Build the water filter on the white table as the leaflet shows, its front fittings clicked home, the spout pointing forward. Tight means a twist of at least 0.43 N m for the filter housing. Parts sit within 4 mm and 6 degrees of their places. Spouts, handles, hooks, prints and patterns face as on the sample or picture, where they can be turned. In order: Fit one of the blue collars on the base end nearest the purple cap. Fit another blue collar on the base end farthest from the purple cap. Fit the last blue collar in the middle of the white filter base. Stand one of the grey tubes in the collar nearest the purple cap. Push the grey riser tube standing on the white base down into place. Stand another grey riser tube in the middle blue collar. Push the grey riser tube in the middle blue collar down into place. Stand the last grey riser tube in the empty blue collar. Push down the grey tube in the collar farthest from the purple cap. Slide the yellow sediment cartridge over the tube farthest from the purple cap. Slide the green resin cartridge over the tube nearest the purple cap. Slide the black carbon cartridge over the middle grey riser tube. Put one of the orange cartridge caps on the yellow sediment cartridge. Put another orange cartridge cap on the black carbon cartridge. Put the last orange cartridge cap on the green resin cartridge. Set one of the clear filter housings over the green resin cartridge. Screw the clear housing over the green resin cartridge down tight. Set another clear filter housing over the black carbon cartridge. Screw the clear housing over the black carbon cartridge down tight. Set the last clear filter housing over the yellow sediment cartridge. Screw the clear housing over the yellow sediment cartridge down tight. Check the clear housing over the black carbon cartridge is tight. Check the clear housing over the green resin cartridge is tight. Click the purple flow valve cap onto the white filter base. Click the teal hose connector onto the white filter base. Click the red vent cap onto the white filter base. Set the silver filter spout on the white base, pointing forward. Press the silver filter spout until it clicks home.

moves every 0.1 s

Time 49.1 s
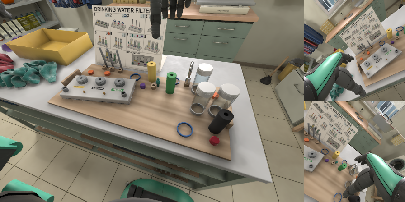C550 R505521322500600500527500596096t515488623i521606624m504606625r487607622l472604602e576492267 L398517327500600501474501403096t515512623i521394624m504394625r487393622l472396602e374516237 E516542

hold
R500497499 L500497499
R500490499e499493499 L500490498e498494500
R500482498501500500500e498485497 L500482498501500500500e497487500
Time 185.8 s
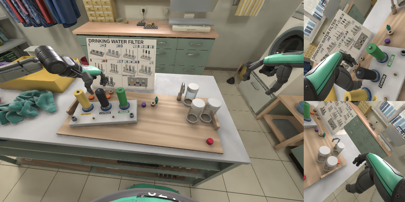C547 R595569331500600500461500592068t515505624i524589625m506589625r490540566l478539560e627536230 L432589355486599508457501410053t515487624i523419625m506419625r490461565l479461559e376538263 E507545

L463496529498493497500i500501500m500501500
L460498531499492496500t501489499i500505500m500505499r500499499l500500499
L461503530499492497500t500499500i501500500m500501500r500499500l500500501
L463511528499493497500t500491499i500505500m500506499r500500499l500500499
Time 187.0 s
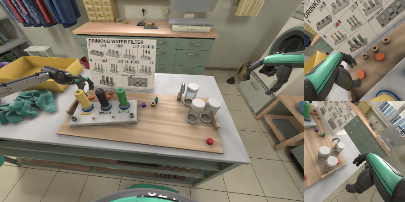C547 R595569331500600500461500592068t515505624i524589625m506589625r490540566l478539560e627536230 L402619377499600500487500401044t515483624i524424625m506424625r490460566l479461560e383548274 E507545

L500514499
L500504500
hold
hold
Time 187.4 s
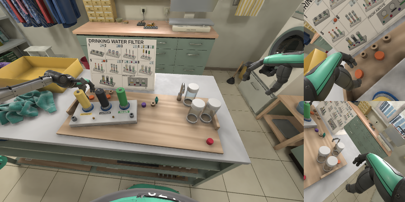C547 R595570331500600500461500592068t515505624i524589625m506589625r490540566l478539560e627536230 L402623377500600500489500401044t515483624i524424625m506424625r490460566l479461560e383550274 E507545

L499506500
L498513501501500501500
L499516501
L500514500
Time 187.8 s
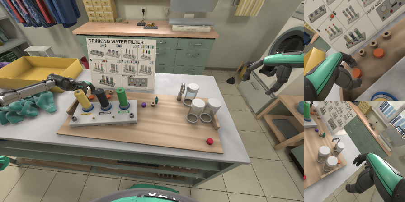C547 R595570331500600500461500592068t515505624i524589625m506589625r490540566l478539560e627536230 L402628377499600500489500401044t515483624i524424625m506424625r490460566l479461560e384551275 E507545

L500508500
hold
hold
Lt500498500i500502500m500502500
Lt500496500i500504500m500504500
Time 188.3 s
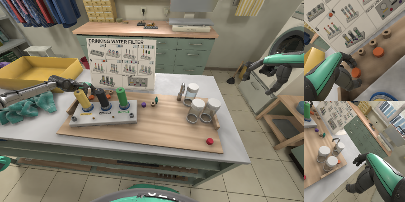C547 R595570331500600500461500592068t515505624i524589625m506589625r490540566l478539560e627536230 L402629378499600501489500401044t515483624i523424625m506425625r490460566l479461560e385552275 E507545

hold
Lt500496500i500504500m501504500
Lt500496500i500504500m501504500
Li500504500m500504500
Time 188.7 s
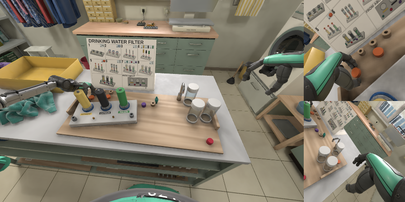C547 R595570331500600500461500592068t515505624i524589625m506589625r490540566l478539560e627536230 L402629378499600500489500401036t515480624i523429625m507430625r490460566l479461560e384552276 E507545

Lt500496500i500504500m500504500
Lt500496500i500504500m500504500
Lt500496500i500504500m500504500
Lt500495500i500504500m500504500
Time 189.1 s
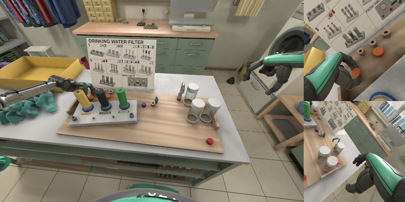C547 R595570331500600500461500592068t515505624i524589625m506589625r490540566l478539560e627536230 L402629378499600500489500401030t515479624i523434625m506434625r490460566l479461560e384552276 E507545

Lt499500500i500504500m500499500
Li500504500
Lt500492499i500502500m500503499r500500499l500500499
Lt502481496i499506498m499509497r500500497l500500498
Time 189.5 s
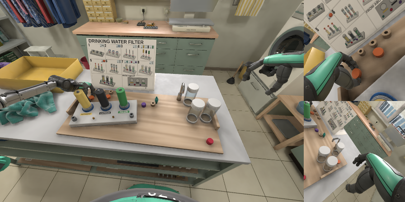C547 R595570331500600500461500592068t515505624i524589625m506589625r490540566l478539560e627536230 L402629378499600500489500401029t515479624i524436626m506434625r490460566l479461559e384552275 E507545

Lt503470491i498511496m499514495l501500497
Lt503470491i498513495r500500497
L499499500t503471491i498514495m500514495r500500497l501499497
L499492500
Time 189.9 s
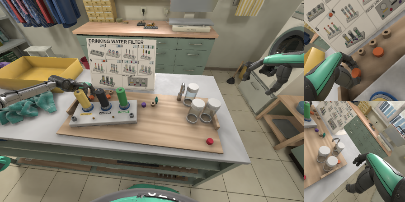C547 R595570331500600500461500592068t515505624i524589625m506589625r490540566l478539560e627536230 L401629377499600500489500401025t515476624i524436625m506435625r490460562l479460556e384552275 E507545

L500482500r500500497l500500498
L500477500r500500497l500500498
L500479500
L500487500m499514494r500499497l500499498
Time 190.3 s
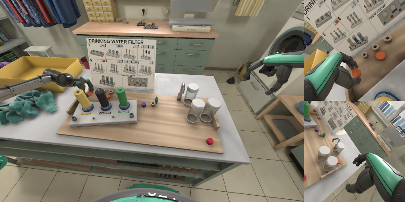C547 R595569331500600500461500592068t515505624i524589625m506589625r490540566l478539560e627536230 L402620378499600501489501401025t515476624i524437625m507435625r491460559l479460554e383549274 E507545

hold
hold
Lr499499499l500499498
L500498500
L501486499500503500500
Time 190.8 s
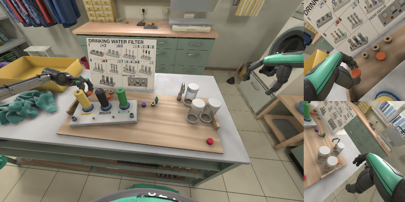C547 R595570331500600500461500592068t515505624i524589625m506589625r490540566l478539560e627536230 L401620377499600500489500401025t515476624i524437625m506435625r490458557l478458551e383549273 E507545

L501472497500506500500r500499499
L501462493500508500500
L503457488500510500500
L506457481499510500500
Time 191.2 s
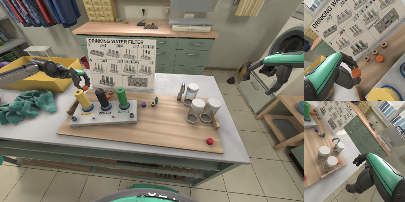C547 R595570331500600500461500592068t515505624i524589625m506589625r490540566l478539560e627536230 L402605375499600501478501403025t515476624i524437625m506436625r490458556l478458551e379544269 E507545

L508459476499510500500
L509464470499511499500
L510469466500511499500
L510475466500509500500
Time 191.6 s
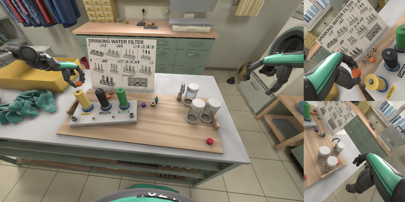C547 R595570331500600500461500592068t515505624i524589625m506589625r490540566l478539560e627536230 L406589362500600501463501407025t515476624i524437625m506435625r490458556l478458551e375537259 E507545

L510483469499508500500
L508496477
L505506485499502499500
L502507493
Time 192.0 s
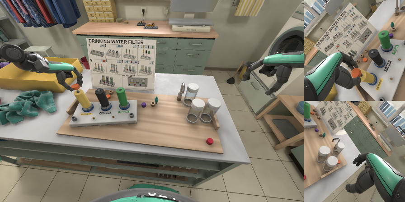C547 R595570331500600500461500592068t515505624i524589625m506589625r490540566l478539560e627536230 L410586352499600501456500410025t515476624i524437625m506435625r490458556l478458551e372534251 E507545

hold
hold
hold
L500502500
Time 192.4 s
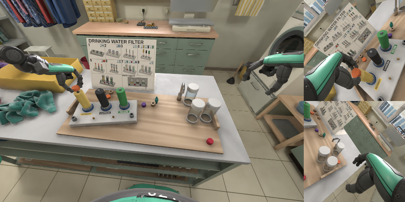C547 R595570331500600500461500592068t515505624i524589625m506589625r490540566l478539560e627536230 L410587352500600500456500410025t515476624i524437625m506435625r490458556l478458551e372533251 E507545

L500505500
L500506500
L500506500
L500505500
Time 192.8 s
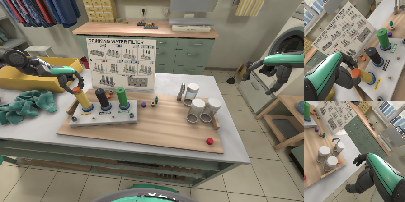C547 R595570331500600500461500592068t515505624i524589625m506589625r490540566l478539560e627536230 L410590352500600500456500410025t515476624i524437625m506435625r490458556l478458551e372534251 E507545

L500504500
hold
L500502500
hold
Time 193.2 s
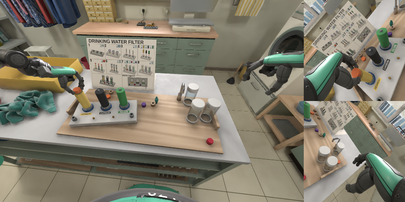C547 R595570331500600500461500592068t515505624i524589625m506589625r490540566l478539560e627536230 L410590352500600501456500410025t515476624i524437625m506436625r490458556l478458551e372534251 E507545

hold
L500504500
L499507500
L498509499
L498510499
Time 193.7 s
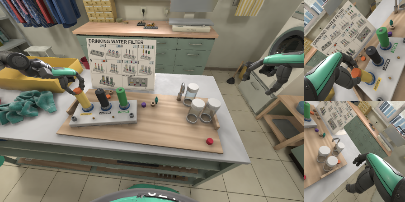C547 R595570331500600500461500592068t515505624i524589625m506589625r490540566l478539560e627536230 L409592352500600501456501410025t515476624i524437625m506436625r490458556l478458551e372534251 E507545

L498509499
hold
hold
L498505500
L498502500t502478494i498510497m500510497
